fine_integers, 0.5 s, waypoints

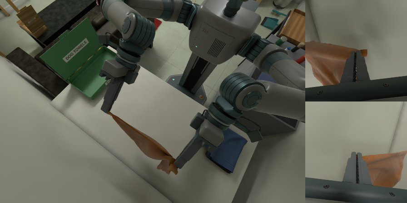R 786 -139 638, 74 -1 -67, -67 0 -74, 3. L 786 150 639, 75 -1 -67, 67 0 75, 3. Base. Camera 824 60 1112, -29 -17 -94, -58 81 3
78556,-13928,63825,-17217,17314,-7727,263,78645,15014,63933,17252,17152,7637,328,0,0,0

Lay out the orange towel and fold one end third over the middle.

78597,-13871,63860,-17167,17337,-7738,82,78603,15131,63951,17396,17026,7607,0,2,0,0
